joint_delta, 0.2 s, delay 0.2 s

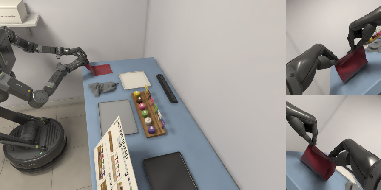R joints 48 13 -70 91 143 37 -99, 568 123 934, 69 42 -59, 50 30 81, 0, tips 14 40 125, 24 48 125, 7 51 126, -10 43 56, -22 42 51. L joints 14 47 -24 108 -16 -10 63, 556 226 933, 76 -30 -58, -54 21 -81, 0, tips 17 -45 125, 27 -52 126, 6 -50 127, -10 -43 56, -22 -42 51. Torso joints 287. Base. Camera 617 -1258 1770, 24 72 -66, 96 -26 7

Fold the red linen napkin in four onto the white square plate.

R500500500501500502499500t506537480i494482491m497481488r500500500l500500500 L496504504501501502501500t502463480i491520491m498519488r500500500l500500500 B501499500
